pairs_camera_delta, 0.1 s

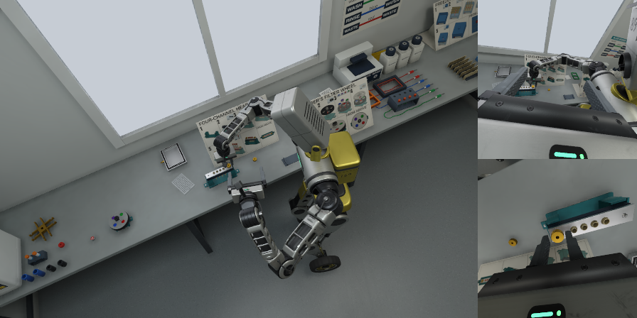R -58 29 1818, 15 53 83, -94 34 -5, 31. L 26 54 1245, -5 -67 74, 98 -18 -9, 110. Base. Camera 1629, -15 -53 -83

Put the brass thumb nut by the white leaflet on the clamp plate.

R: position x=+2 y=-33 z=-6 rotation rx=-1.1 ry=-4.1 rz=-6.4 grip=+5 | L: position x=+0 y=+0 z=+0 | base forward=+0 left=+0 turn_left=+0.0
